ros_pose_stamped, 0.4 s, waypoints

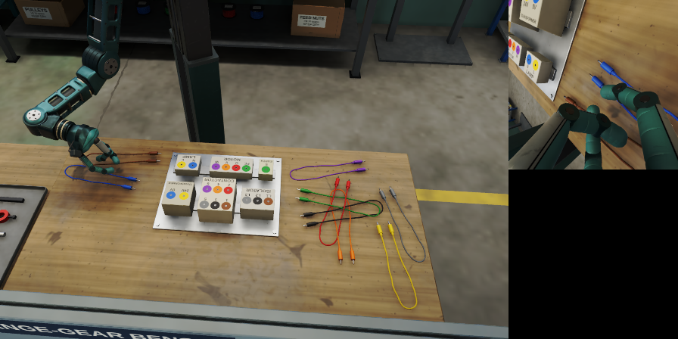R 253 320 915, -51 39 -77, 61 -46 -64, 29, tips 0 29 106, 17 10 152, -17 10 152. Base. Camera 172 1229 1866, -25 -58 -77, -92 39 0
pose: {position: {x: 0.2534, y: 0.3204, z: 0.9155}, orientation: {x: -0.841, y: -0.419, z: 0.152, w: 0.307}}
gripper: {position: 0.0293}
thumb: {thumb_x: 0.0000, thumb_y: 0.0291, thumb_z: 0.1063}
index: {index_x: 0.0173, index_y: 0.0100, index_z: 0.1523}
middle: {middle_x: -0.0173, middle_y: 0.0100, middle_z: 0.1523}
base: {forward: 0.0000, left: 0.0000, turn_left: 0.000}

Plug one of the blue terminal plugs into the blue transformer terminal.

pose: {position: {x: 0.2482, y: 0.3186, z: 0.8885}, orientation: {x: -0.845, y: -0.412, z: 0.149, w: 0.308}}
gripper: {position: 0.0292}
thumb: {thumb_x: 0.0000, thumb_y: 0.0291, thumb_z: 0.1059}
index: {index_x: 0.0171, index_y: 0.0099, index_z: 0.1524}
middle: {middle_x: -0.0171, middle_y: 0.0099, middle_z: 0.1524}
